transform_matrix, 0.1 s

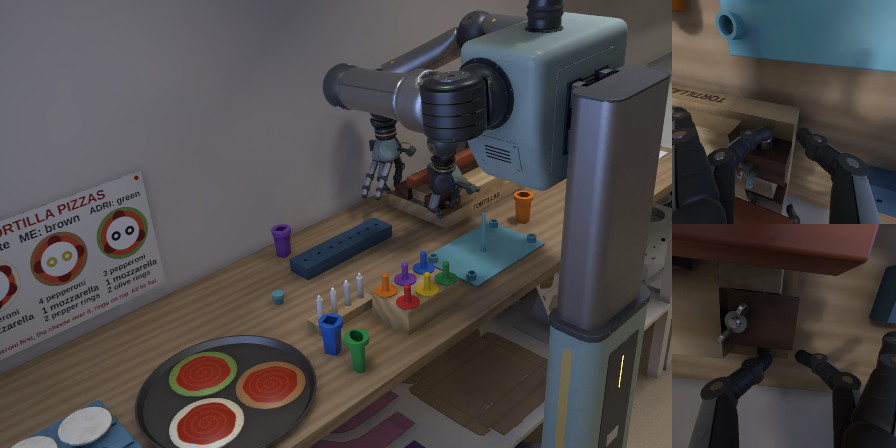R 622 -150 68, -8 -2 -100, -18 98 -1, 26, tips 0 -23 145, 23 103 129, 0 21 146, -23 103 129. L 421 -149 60, 18 -26 -95, 4 96 -26, 26, tips 0 23 145, 23 -101 131, 0 -21 146, -23 -102 129. Base. Camera -702 1170 949, 68 -56 -47, -67 -74 -8
right matrix: -0.981 -0.177 -0.077 0.622 -0.176 0.984 -0.023 -0.150 0.080 -0.009 -0.997 0.068; gripper: 0.026; thumb: 0.000 -0.023 0.145; index: 0.023 0.103 0.129; middle: 0.000 0.021 0.146; ring: -0.023 0.103 0.129
left matrix: -0.982 0.039 0.184 0.421 -0.011 0.965 -0.263 -0.149 -0.188 -0.260 -0.947 0.060; gripper: 0.026; thumb: 0.000 0.023 0.145; index: 0.023 -0.101 0.131; middle: 0.000 -0.021 0.146; ring: -0.023 -0.102 0.129
base: 0.000 0.000 0.000

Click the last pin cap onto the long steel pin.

right matrix: -0.982 -0.160 -0.103 0.606 -0.158 0.987 -0.024 -0.151 0.105 -0.008 -0.994 0.064; gripper: 0.011; thumb: 0.000 -0.020 0.144; index: 0.023 0.103 0.128
left matrix: -0.977 0.011 0.214 0.440 -0.045 0.966 -0.256 -0.148 -0.210 -0.259 -0.943 0.062; gripper: 0.032; thumb: 0.000 0.024 0.145; index: 0.023 -0.103 0.129; middle: 0.000 -0.026 0.148; ring: -0.023 -0.103 0.129
